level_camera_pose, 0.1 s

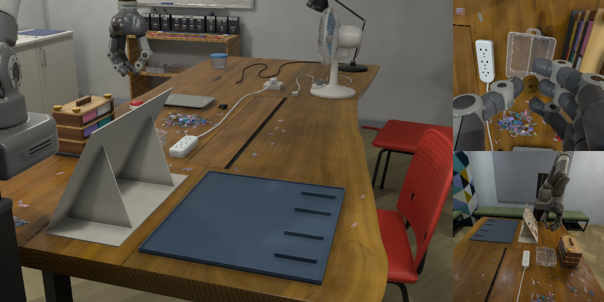R -298 329 1616, 0 100 -1, -96 0 28, 18, tips 0 -18 175, 30 13 176, 0 23 179, -30 12 176. Base. Camera 609, 0 35 94, 100 0 0
R426582654500600499404500528018t500500500i500500500m500500500r500500500 B500500500

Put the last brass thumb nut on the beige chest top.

R417586664500600500400500499003t500507498m500488496r500501500
